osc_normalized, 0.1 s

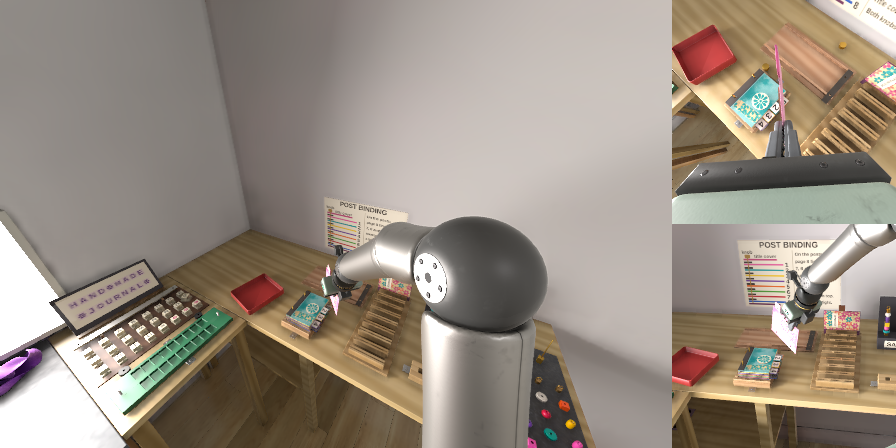R 571 70 200, 52 10 -85, 20 -98 0, 2. Base. Camera 23 139 736, 88 -11 -46, -12 -99 0

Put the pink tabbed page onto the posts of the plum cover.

[-0.004, 0.044, -0.021, 0.051, -0.045, -0.077, 1.00, 0.000, 0.000, 0.000]
